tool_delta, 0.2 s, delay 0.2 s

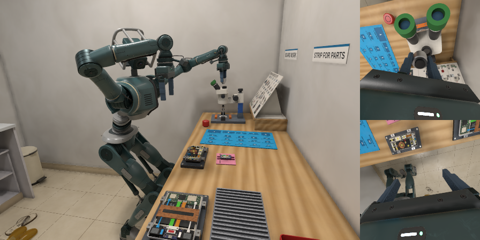R -60 151 886, 0 100 0, -23 0 -97, 110. L 308 173 1537, 3 100 -1, 59 -1 81, 35. Base. Camera 484, -1 29 96, 100 5 0

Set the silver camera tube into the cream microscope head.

R500500500 L504521500499500493465 B500500500
